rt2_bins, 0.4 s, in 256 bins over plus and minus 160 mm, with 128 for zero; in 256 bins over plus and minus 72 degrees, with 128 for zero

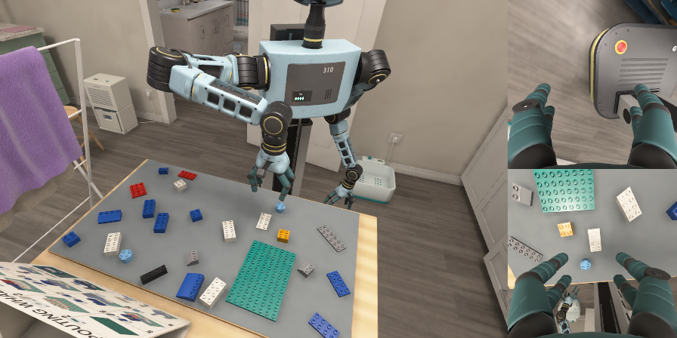R 394 -210 971, 0 0 -100, -58 -81 0, 65, tips 19 -41 131, 19 40 132, -19 40 132, -19 -40 132. L 59 268 469, 0 -18 -98, 0 -98 18, 112, tips 19 66 131, 19 -66 131, -19 -66 131, -19 66 131. Base. Camera 947 -386 1499, -76 17 -62, 20 98 3

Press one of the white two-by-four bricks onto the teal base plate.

0 127 118 107 128 128 207 95 128 128 128 128 128 128 128 128 128 128 128 128 128 128 128 128 128 128 0 128 128 128 128 128 128 128 128 128 128 128 128 128 128 128
